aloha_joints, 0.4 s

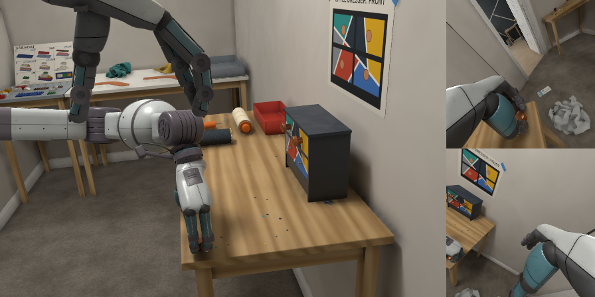R joints 148 57 -72 111 84 -97 52, 687 -249 414, 0 0 -100, 100 0 0, 119, tips 21 -14 152, 30 130 154, 6 130 155. L joints 104 39 -66 103 85 -66 -18, 730 17 27, 1 0 -100, -25 97 -1, 21, tips 22 -37 153, 34 -78 155, 9 -79 155. Torso joints 275. Base. Camera 749 -716 536, 7 92 -38, 99 -10 -7
[1.810, 0.685, -1.157, 1.804, 1.491, -1.160, -0.314, 0.18, 0.022, -0.037, 0.153, 0.034, -0.078, 0.155, 0.009, -0.079, 0.155, 2.578, 0.998, -1.261, 1.938, 1.461, -1.696, 0.911, 1.00, 0.021, -0.014, 0.152, 0.030, 0.130, 0.154, 0.006, 0.130, 0.155, 0.275, 0.000, 0.000, 0.000]

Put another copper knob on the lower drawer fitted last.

[1.808, 0.686, -1.155, 1.802, 1.495, -1.157, -0.321, 0.02, 0.023, -0.059, 0.146, 0.032, -0.066, 0.151, 0.009, -0.067, 0.150, 2.578, 0.997, -1.261, 1.938, 1.461, -1.696, 0.911, 1.00, 0.021, -0.014, 0.152, 0.030, 0.130, 0.154, 0.006, 0.130, 0.155, 0.275, 0.000, 0.000, 0.000]
